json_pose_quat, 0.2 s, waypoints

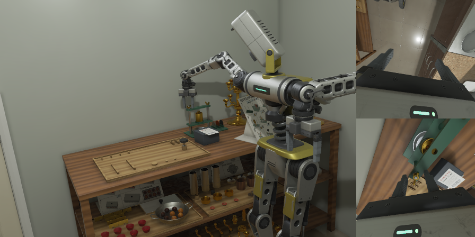R 136 -734 203, 0 0 -100, -75 66 0, 43. L 286 442 299, 0 0 -100, 0 100 0, 110. Base. Camera 1091 1279 774, -38 -88 -28, -90 42 -9
{"right": {"position": [0.136, -0.734, 0.203], "rotation": [0.003, -0.410, 0.912, 0.000], "gripper": 0.043}, "left": {"position": [0.286, 0.442, 0.299], "rotation": [0.000, 0.000, 1.000, 0.000], "gripper": 0.110}, "base": [0.000, 0.000, 0.000]}

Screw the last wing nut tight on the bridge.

{"right": {"rotation": [0.003, -0.622, 0.783, 0.001]}}
